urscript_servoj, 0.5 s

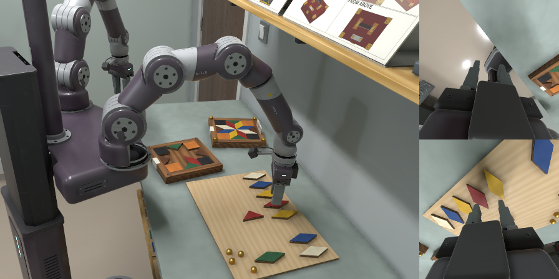R joints 27 37 31 78 1 35 16, 452 -385 65, 0 1 -100, -69 -73 0, 41. L joints 35 16 16 119 1 28 -19, 325 369 160, 1 0 -100, 30 -95 1, 42. Torso joints 773. Base. Camera -314 -972 756, 56 67 -48, 79 -61 6
servoj([0.4682, 0.6455, 0.5340, 1.3556, 0.0101, 0.6112, 0.2808]) # right
rq_move(143) # right
servoj([0.6072, 0.2762, 0.2879, 2.0789, 0.0211, 0.4882, -0.3235]) # left
rq_move(141) # left
set_torso([0.773])
set_base([0.000, 0.000, 0.0000])

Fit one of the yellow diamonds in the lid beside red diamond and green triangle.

servoj([0.5384, 0.7789, 0.4927, 1.2288, 0.0021, 0.6398, 0.1708]) # right
servoj([0.6071, 0.2758, 0.2880, 2.0795, 0.0193, 0.4877, -0.3218]) # left
